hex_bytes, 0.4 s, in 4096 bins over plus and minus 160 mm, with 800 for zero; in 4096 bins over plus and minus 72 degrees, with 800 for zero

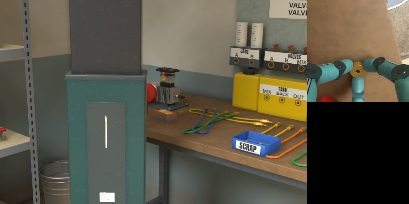R -151 488 1801, 0 100 0, -100 0 7, 18, tips 0 -17 152, 15 8 152, -15 9 152. Base. Camera 505, 0 24 97, 100 -1 0

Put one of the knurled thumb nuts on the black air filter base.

801800784800800800FB7800800800800800800800800800800800800
